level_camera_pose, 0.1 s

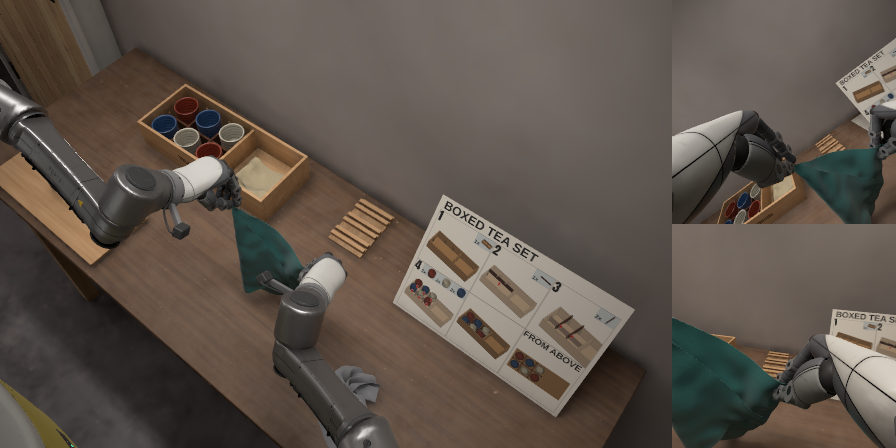R -76 1090 621, -32 85 43, 71 -8 70, 0, tips 17 44 135, 25 54 136, 6 54 136, -11 51 131. L -221 937 691, 16 97 19, -63 25 -73, 0, tips 18 -48 133, 27 -59 136, 6 -51 134, -11 -51 132. Base. Camera 1300, -2 83 56, 100 2 0
R481773405468585543571492570000t500500500i500500500m500500500r500500500 L445734423516597519437525427000t500500500i500500500m500500500r500500500 B500500500

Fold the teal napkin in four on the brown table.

R481769401473589537570492571000t502519493i497489496m500494497r500501500 L443736422515597517437522426000t501490496i496511496m500501499r500499500
